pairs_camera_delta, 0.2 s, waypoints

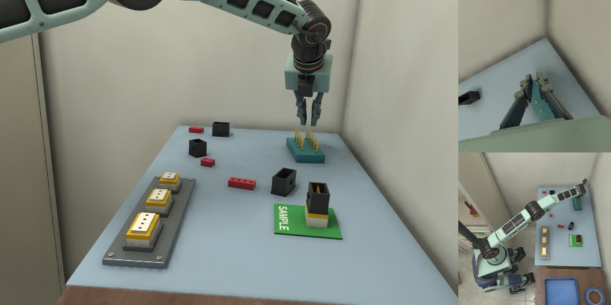R 198 -88 985, 16 57 81, 95 13 -28, 13. Base. Camera 301, 4 -95 -32

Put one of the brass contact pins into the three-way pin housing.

position x=+0 y=+15 z=+5 | base forward=+0 left=+0 turn_left=+0.0
